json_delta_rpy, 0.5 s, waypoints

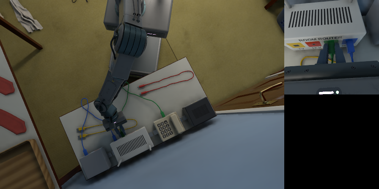R 729 60 899, 63 42 -65, 57 -82 2, 15. Camera 629 155 1938, -12 -2 -99, -15 99 0

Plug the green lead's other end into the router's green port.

{"arm": {"position": {"x": -0.8, "y": -0.4, "z": 0.8}, "rotation": {"roll": 0.0, "pitch": 0.0, "yaw": -0.3}, "grip": 0.27}}
